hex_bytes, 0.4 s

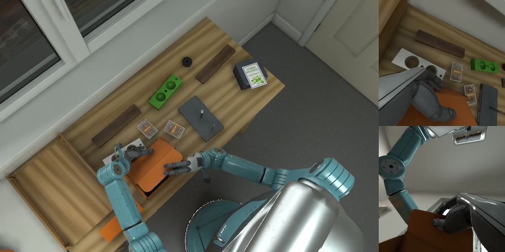R -33 1097 197, -99 3 -14, 0 -98 -19, 0, tips 23 43 123, 28 59 125, 5 46 123. L -124 1209 293, 82 40 41, 53 -80 -27, 58, tips 15 -10 125, 21 -83 126, 4 -84 125. Base. Camera 1319, 4 95 31, 100 -4 0

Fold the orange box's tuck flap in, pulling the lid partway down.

8A96C87C068E79F5ABFFF7E57F68067FD7F17F87FD8218157EC80A80882180A83463E800800800800800800800800800800800800
